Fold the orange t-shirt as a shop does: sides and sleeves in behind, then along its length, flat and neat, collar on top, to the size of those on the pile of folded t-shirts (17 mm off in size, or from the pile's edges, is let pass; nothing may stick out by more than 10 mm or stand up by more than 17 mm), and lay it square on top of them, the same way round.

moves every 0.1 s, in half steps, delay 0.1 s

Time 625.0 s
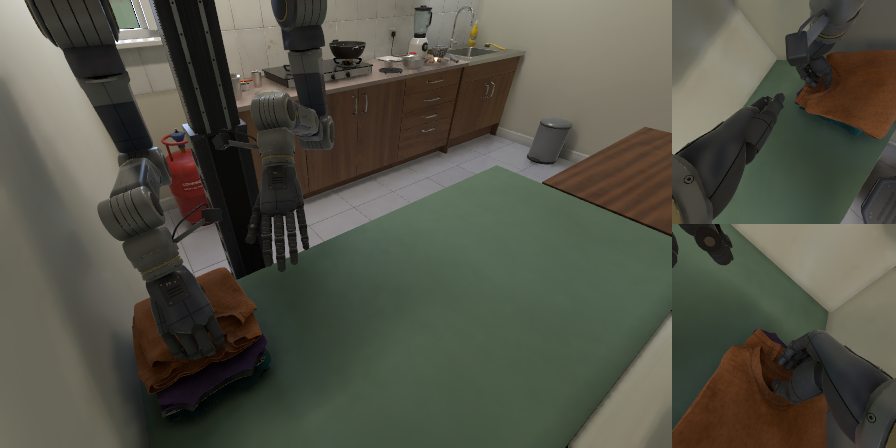C538 R445620327502600505560503420020t515530624i521565625m504565625r488563622l473565609e390582410 L471599368500600500488500599029t556396574i526357597m505346602r483355597l461379588e486582462

Rt501512496i500493498m500496499l500498500
Rt501510497i500494498m500496499r500498500l500498500
R500502503t501508497i499495498m500496499r500498500
R501500501t501507498i499495499l500498500
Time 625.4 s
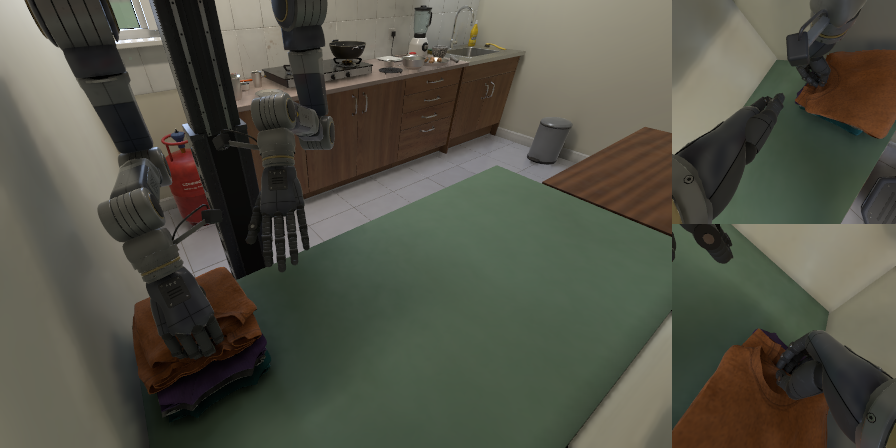C538 R445620327502600506560503420001t516544620i521558623m504561624r488560622l473562609e390582410 L471599368500600500488500599029t556396574i526357597m505346602r483355597l461379588e486582462

R503500500m500497500r500498500
R501500499t501507497i500494498m500497500l500498500
R503500497t501509497i500493498m500497500r500498500l500498500
Rr500498500l500498500
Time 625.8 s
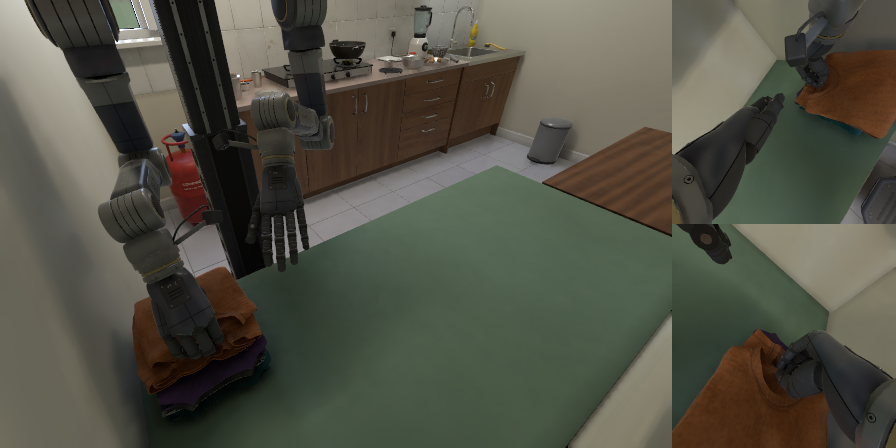C538 R445620326502600506560503420000t516544620i521558624m504558623r488558622l472560609e390582409 L471599368500600500488500599029t556396574i526357597m505346602r483355597l461379588e486582462

R501500499m500498500
R503500497t501510496i500492498m500498500r500498500l500498500
R503500497
R503500497i500491497m500498499r500498500l500498500
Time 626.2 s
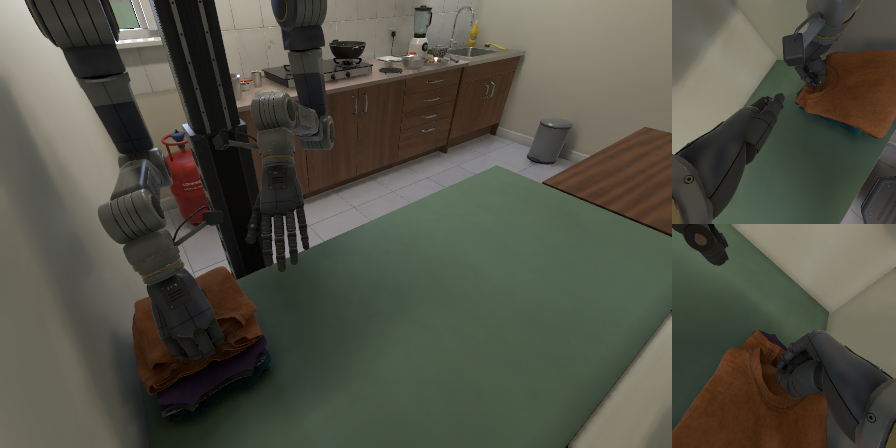C538 R446620325502600506560503420000t516545621i521557624m504556623r488555622l472557609e391583409 L471599368500600500488500599029t556396574i526357597m505346602r483355597l461379588e486582462

Rt501511495
R503502500i499491497
R503500500
hold
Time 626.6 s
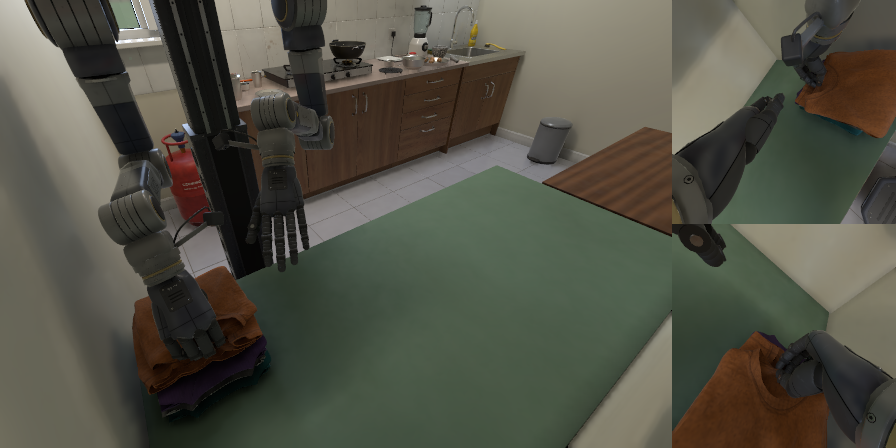C538 R446620325502600506560503420000t516544621i521557624m504555623r488554622l472556609e391583408 L471599368500600500488500599029t556396574i526357597m505346602r483355597l461379588e486582462

Rm500498500
Rt501512495
Rl500499500
Rr500499500
Ri500490497 Ll500501500
Rt501513495
Rm501498499
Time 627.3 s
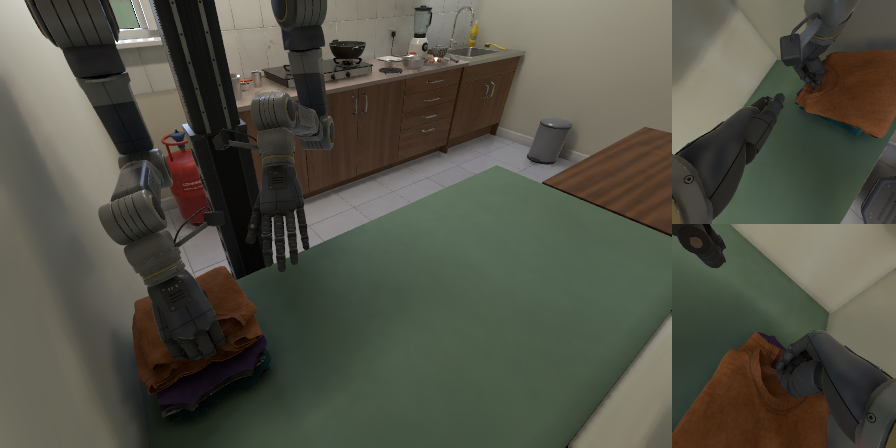C538 R446620325502600506560503420000t516544621i521556625m504554624r488553622l472555609e391583408 L471599368500600500488500599029t556396574i526357597m505346602r483355597l461380589e486582462

Rr500499500l500499500 Ll499496495
Ri499490496m500497499
Rt501514494
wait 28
Ll500501500
hold
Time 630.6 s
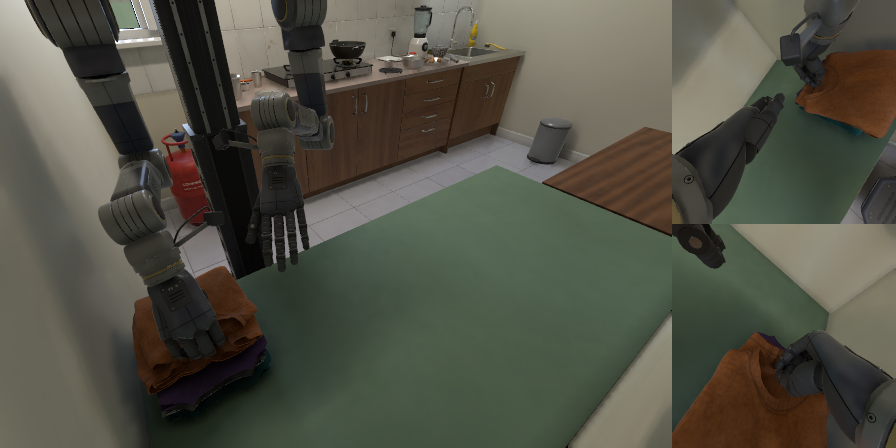C538 R446620325502600506560503420000t516544622i521556625m504554624r488552622l472554609e391583408 L471599368500600500488500599029t556396574i526357597m505346602r483355597l461379588e486582462

hold
Ll499496495
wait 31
Ll500501500
hold
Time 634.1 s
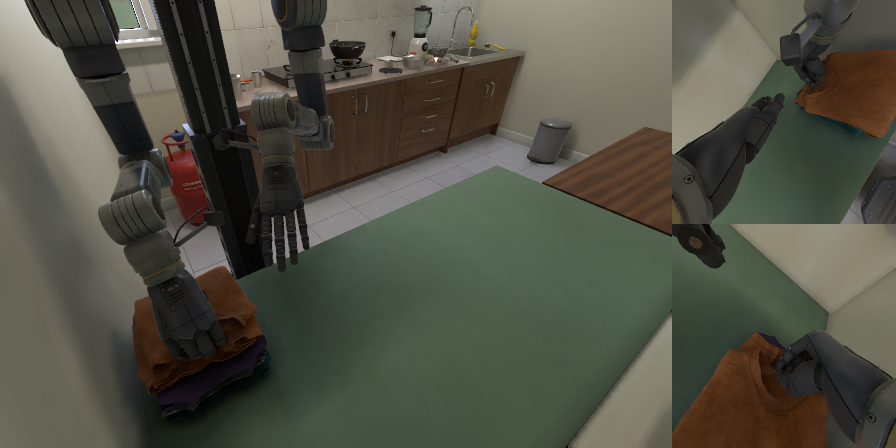C538 R446620325502600506560503420000t516544622i521556625m504554624r488552622l472554609e391583408 L471599368500600500488500599029t556396574i526357597m505346602r483355597l460379588e486582462

hold
Ll499496495
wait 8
R500498500
R500496500
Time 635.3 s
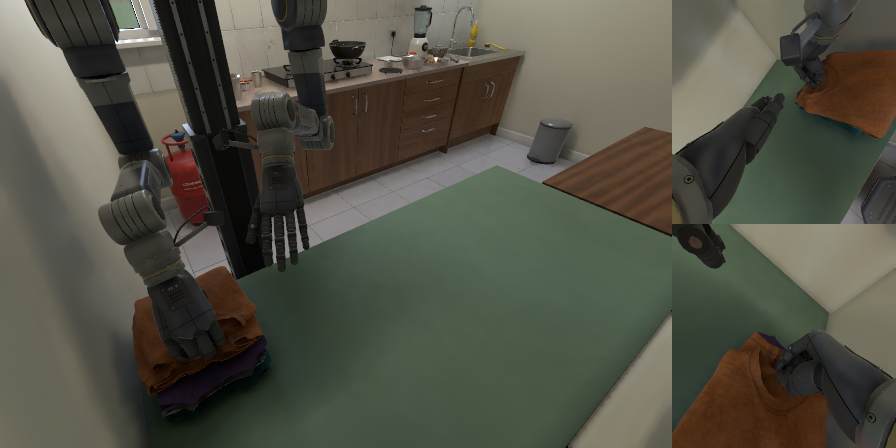C538 R446620325502600506560503420000t516544622i521556625m504554624r488552622l472554609e391583408 L471599368500600500488500599029t556396574i526357597m505346602r483355597l461380588e486582462

R500492500
R500490500i499489496
R501492499
R503494497
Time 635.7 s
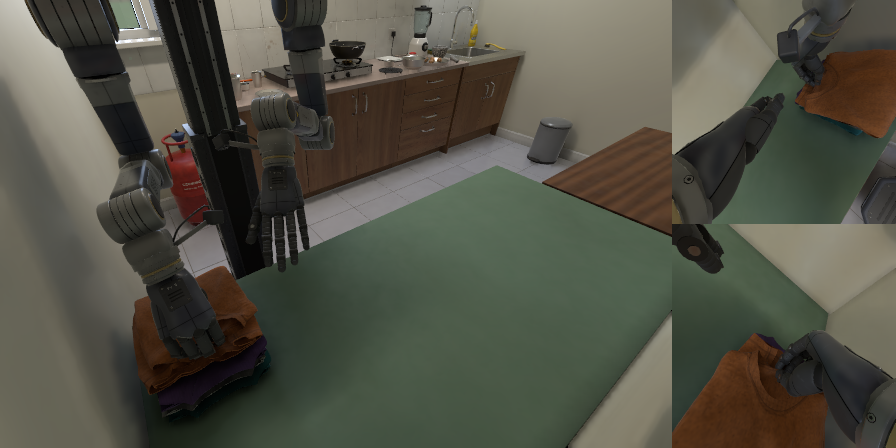C538 R446619324502600506560504420000t516544622i521557625m504554624r488552622l472554609e391583407 L471599368500600500488500599029t556396574i526357597m505346602r483355597l461380588e486582462

R503496497
R504496496
R504496496
R504496493
